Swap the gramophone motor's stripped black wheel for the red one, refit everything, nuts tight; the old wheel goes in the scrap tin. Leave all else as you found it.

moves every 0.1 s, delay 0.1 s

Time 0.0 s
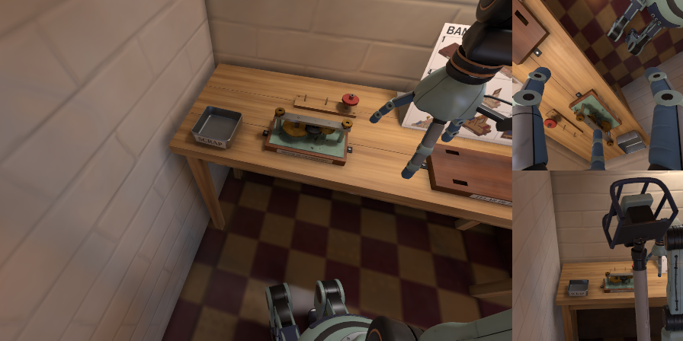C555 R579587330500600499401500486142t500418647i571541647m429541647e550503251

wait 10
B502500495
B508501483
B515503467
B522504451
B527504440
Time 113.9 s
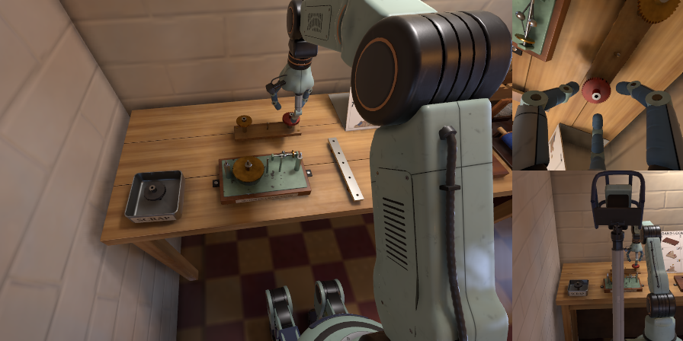C555 R529620390500600500487500599063t500461647i534520646m466520646e543533308

hold
hold
R502505500
R503510500
R503515501
R501518501
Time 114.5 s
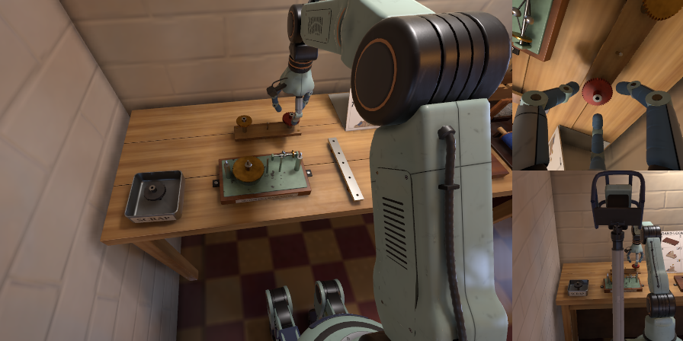C555 R530624391500600500487500599063t500461647i534520646m466520646e543534309

R500514500
R500507500
R500503500
R500501500
hold
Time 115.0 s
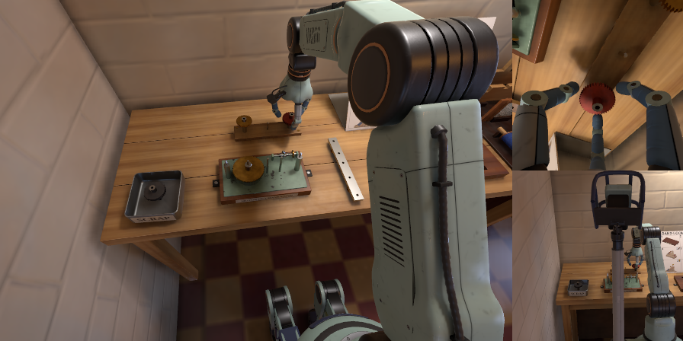C555 R530628390500600500487500599063t500461647i534520646m466520646e543536310

Rt500505500i496498500m504498500
hold
Rt500505500i496498500m504498500
Rt500505500i496498500m504498500
Rt500505500i496498500m504498500
Rt500505500i496498500m504498500
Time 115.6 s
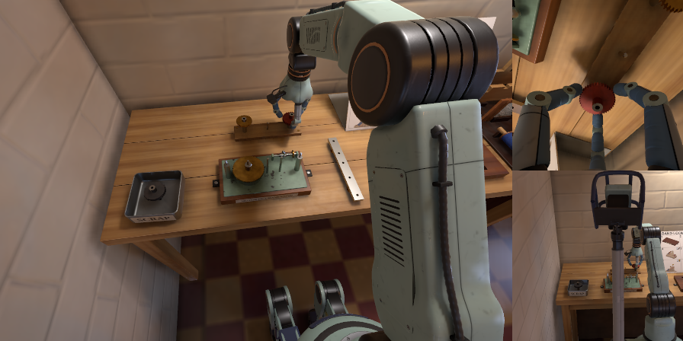C555 R530628390500600500487500599051t500467647i529517646m471517646e543536310

Rt500500499i497498500m499500500
Rt500503499m503498499
Rt500507497i493495497m509494497
Rt500512496i488493495m514491495
Ri487492495m515491495
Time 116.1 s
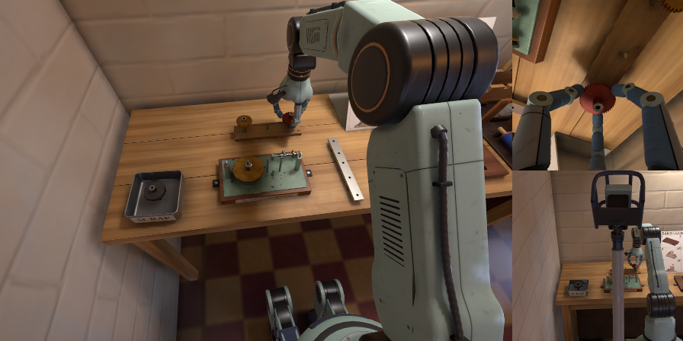C555 R530628390500600500487500599047t500469646i527516646m471517646e543536310

Rt500511497
hold
Ri487494496
hold
R500499500
R500494500
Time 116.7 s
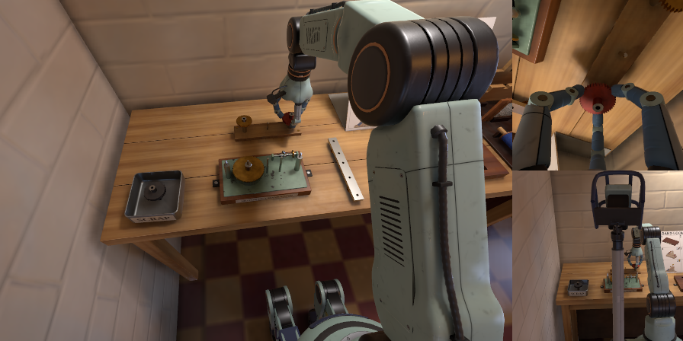C555 R530628390500600500487500599046t500470646i527515646m472517646e543536310

R500487500
R500477500
R500468499
R499458496
R497452491
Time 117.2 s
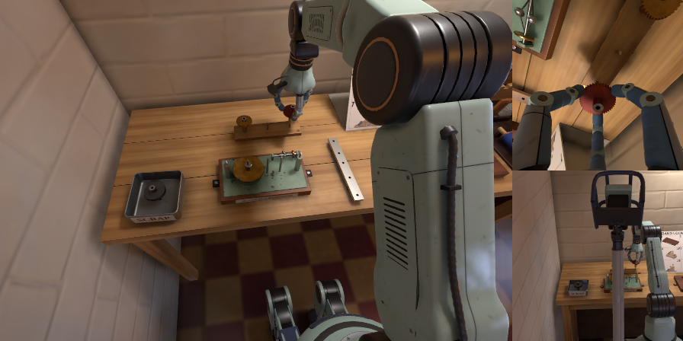C555 R530616390500600500487500599046t500470646i527515646m472517646e543531306

R491458478
R485469464
R482482454
R480492449
R480497448
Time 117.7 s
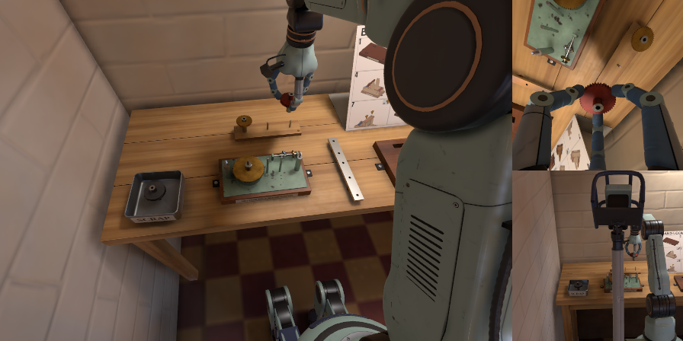C555 R523599373500600501487499599046t500470646i527516646m472517646e543517288

R481497449
R482499452
R484502458
R488508470
R492513482
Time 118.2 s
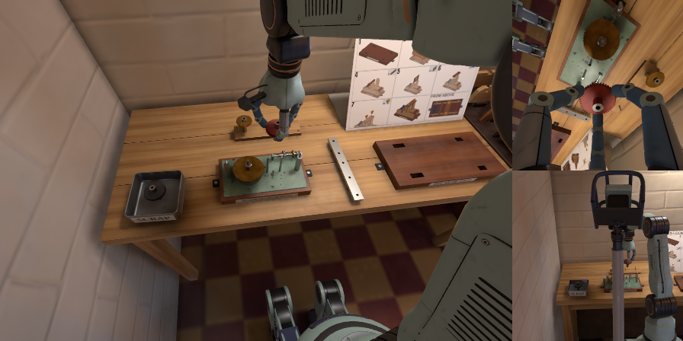C555 R513599348500600501487499599046t500470646i527516646m472517646e546508271

R496511492
R499506498
R500503500
hold
hold
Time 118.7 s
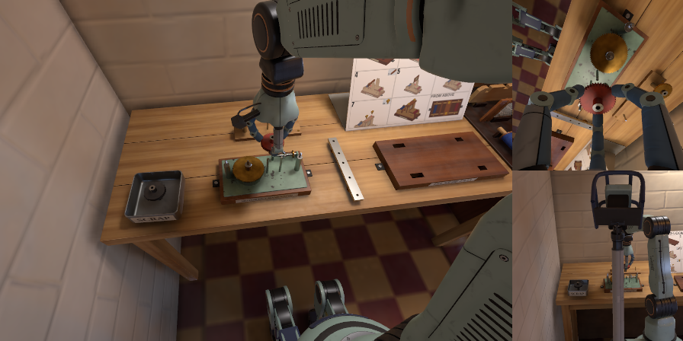C555 R512603344500600500487500599046t500470646i527516646m472517646e545508271

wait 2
R499500499
R498501498i486495495m514490495
R497502497
R496503496
R497503497
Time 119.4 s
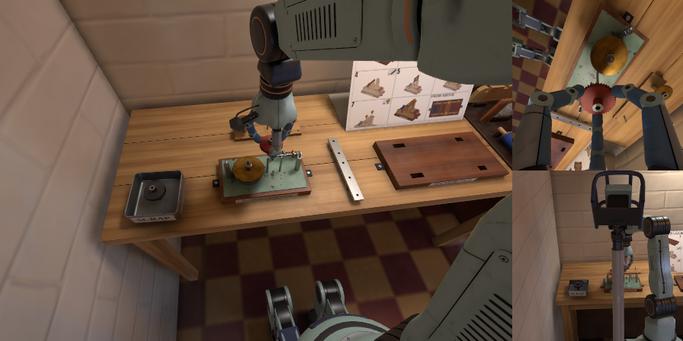C555 R511604343500600500486500599046t500470646i526516646m471516646e545508270

R498504498i488493496m515492495
R499505499
R500505500
R500505501
R500506500
